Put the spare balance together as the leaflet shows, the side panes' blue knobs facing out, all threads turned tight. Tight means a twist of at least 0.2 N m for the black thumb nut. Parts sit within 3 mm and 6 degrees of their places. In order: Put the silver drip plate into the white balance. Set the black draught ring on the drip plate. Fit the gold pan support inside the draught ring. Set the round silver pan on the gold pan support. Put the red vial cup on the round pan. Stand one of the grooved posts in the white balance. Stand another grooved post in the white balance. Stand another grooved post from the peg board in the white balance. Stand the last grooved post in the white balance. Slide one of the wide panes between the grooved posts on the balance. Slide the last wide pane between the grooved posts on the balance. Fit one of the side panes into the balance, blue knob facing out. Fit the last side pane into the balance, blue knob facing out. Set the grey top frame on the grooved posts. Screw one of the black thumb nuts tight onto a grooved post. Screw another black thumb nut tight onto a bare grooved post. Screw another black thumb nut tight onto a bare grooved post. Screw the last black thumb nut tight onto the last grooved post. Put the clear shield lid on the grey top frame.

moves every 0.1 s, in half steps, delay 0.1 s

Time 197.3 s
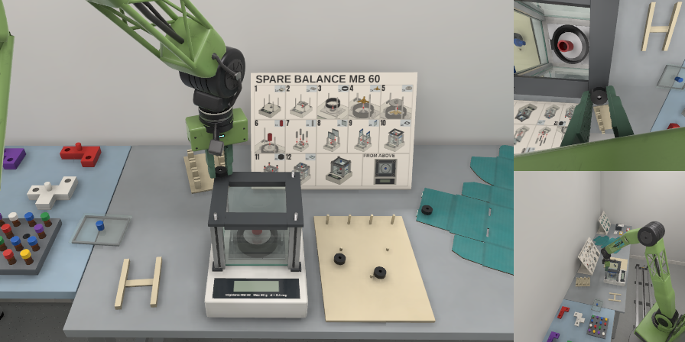C540 R481656430499600500403500474025e436514358

R500500498498528500500
R500500498500528500500
R500500498500528500500
R500500498500528500500
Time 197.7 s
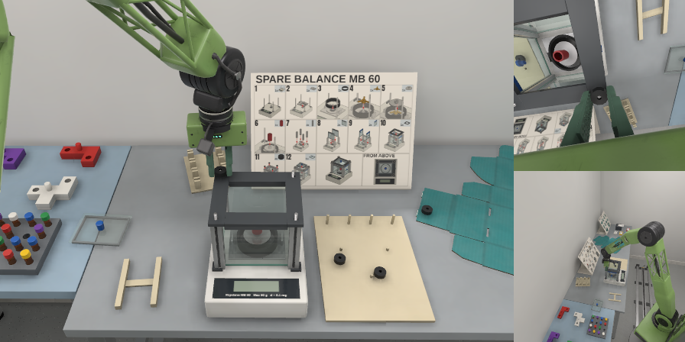C540 R481656430500600500400500496025e436514358

R500500498500530500500
R500500498500546500500
R500500498498566500500
R500500498498580500500
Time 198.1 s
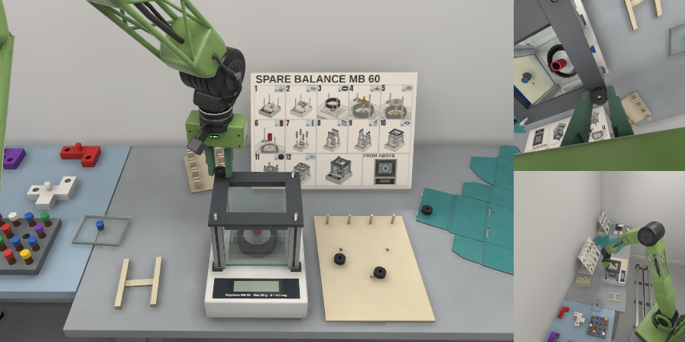C540 R481656430500600500402500522025e436514358

R500500498500584500500
R500500498500582500500
R500500498498582500500
R500500498498582500500
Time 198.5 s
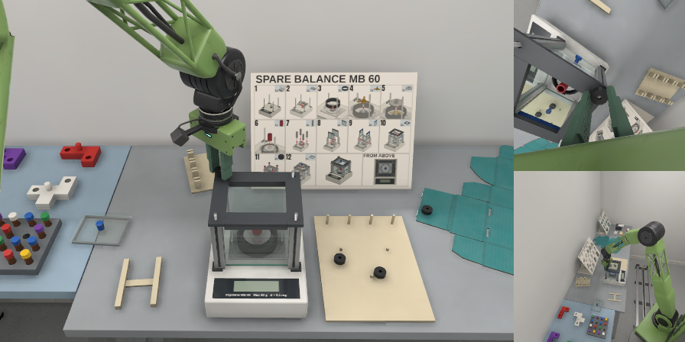C540 R481656430500600500431500573025e436514358

R500500498498582500500
R500500498500566500500
R500500498498546500500
R500500500498532500500
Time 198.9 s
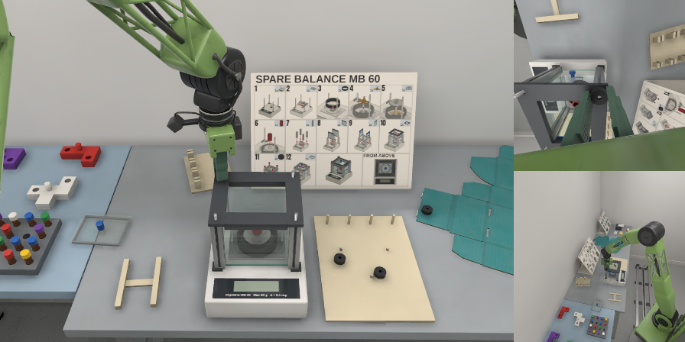C540 R481656430499600500481500598025e436514358

R500500500500528500500
R500500500500526500500
R500500500498526500500
R500500500498528500500
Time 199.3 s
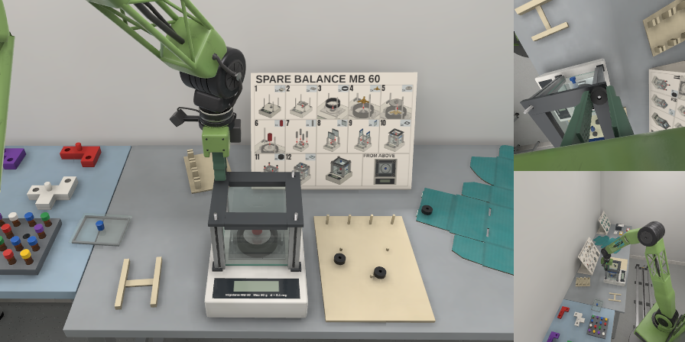C540 R481656430499600500506500600025e436514358

R500500500500528500500
R500500500500528500500
R500500500498528500500
R500500500500528500500
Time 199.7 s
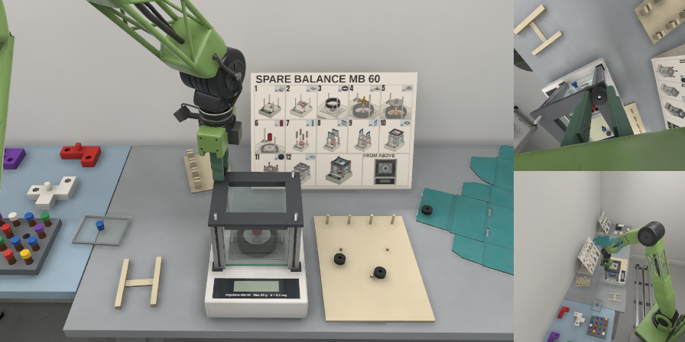C540 R481656430499600500524500597025e436514358

R500500500500526500500
R500500500500526500500
R500500500500528500500
R500500500500528500500
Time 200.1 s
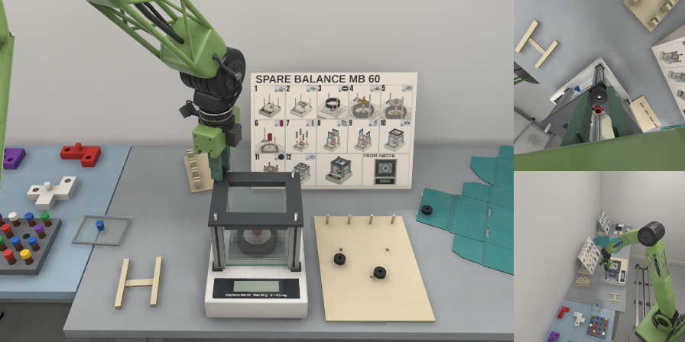C540 R481656430500600500543500590025e436514358

R500500500500528500500
R500500500498544500500
R500500500498566500500
R500500500500578500500
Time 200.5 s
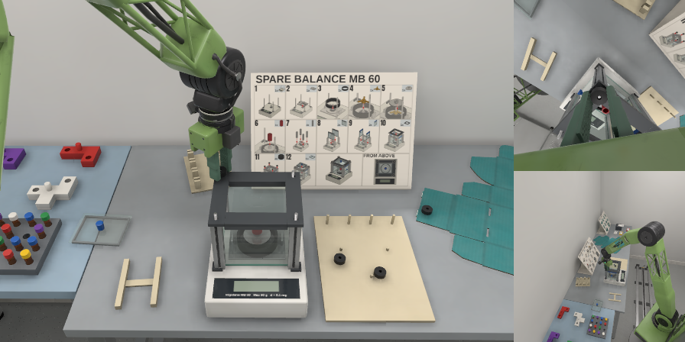C540 R481656430500600500564500577025e436514358

R500500500500582500500
R500500500500582500500
R500500500500574500500
R500500500500554500500
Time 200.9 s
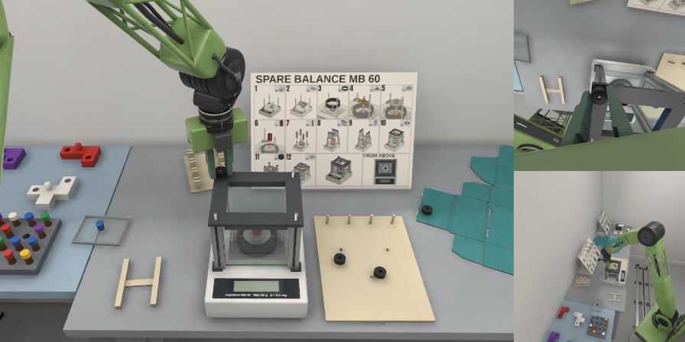C540 R481656430500600500596500528025e436514358

R500500500500536500500
R500500500500528500500
R500500500500528500500
R500500500500528500500
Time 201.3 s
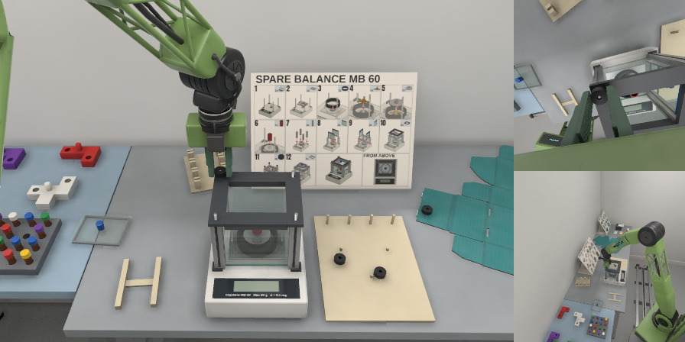C540 R481656430500600500600500496025e436514358

R500500500500528500500
R500500500500526500500
R500500500500522500500
R500500500500512500500
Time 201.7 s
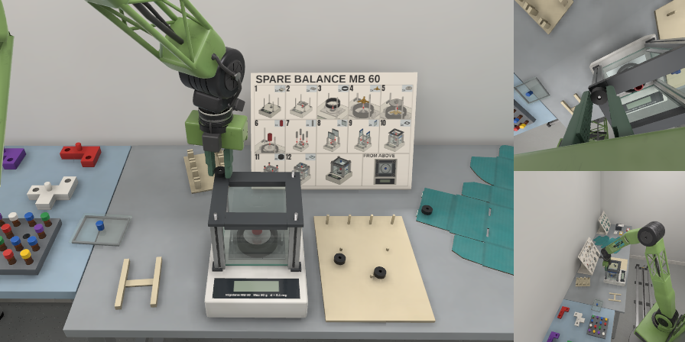C540 R481656430500600500597500476025e436514358

hold
hold
R500500500500486500510
R500500500500466500508
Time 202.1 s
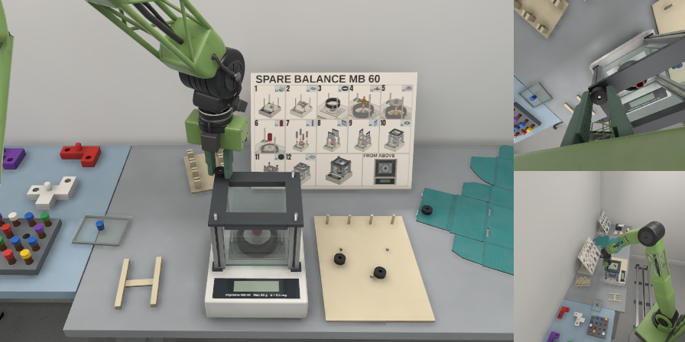C540 R481656430500600500596500472025e436514358

R500500500500444500500
R500500500500426500500
R500500500500418500500
R500500500500418500500
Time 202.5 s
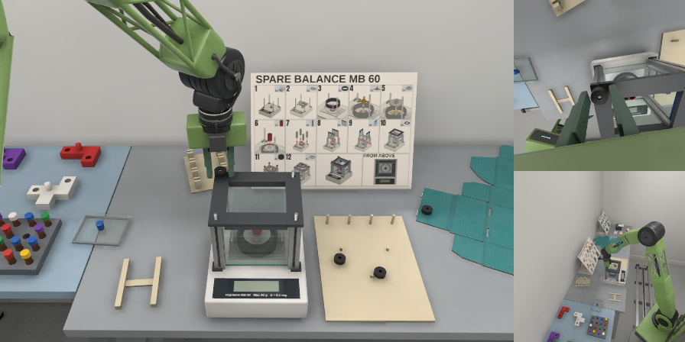C540 R481656430500600500599500516033e436514358

R500500500500418500500
R500500500500416500500
R500500500500416500500
R500500500500416500500
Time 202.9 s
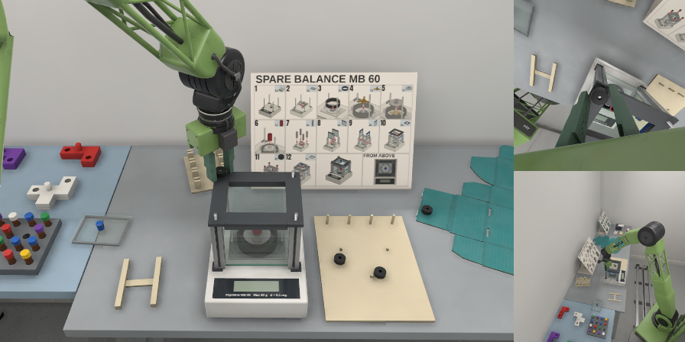C540 R481656430500600500571500570033e436514358

R500500500500416500500
R500500500500416500500
R500500500500418500500
R500500500500418500500
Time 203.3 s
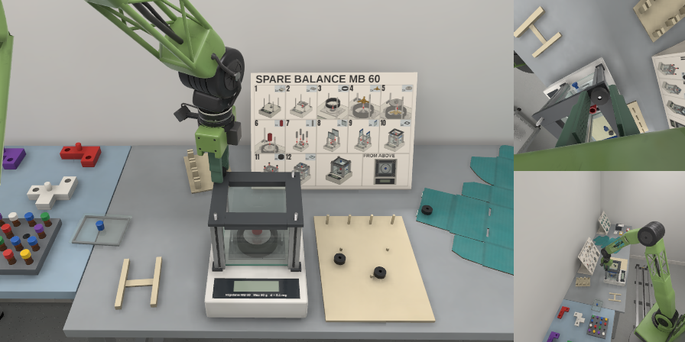C540 R481656430500600500510500600033e436514358

R500500500500416500500
R500500500500416500500
R500500500500418500500
R500500500500418500500
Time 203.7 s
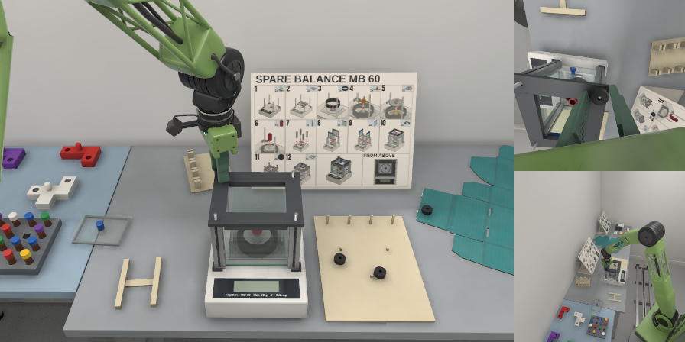C540 R481656430500600500457500590033e436514358

R500500500500416500500
R500500500500416500500
R500500500500416500500
R500500500500416500500
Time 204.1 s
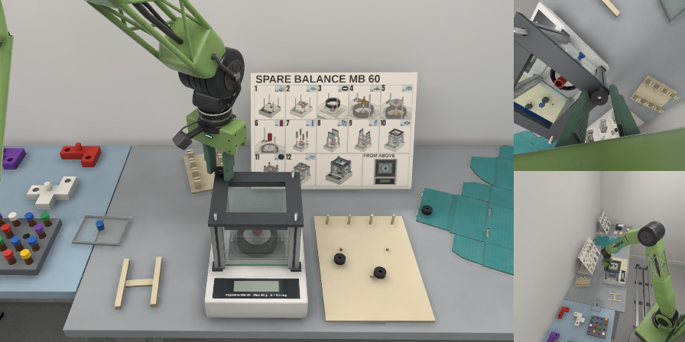C540 R481656430500600500409500542033e436514358

R500500500500418500500
R500500500500418500500
R500500500500416500500
R500502500500416500500
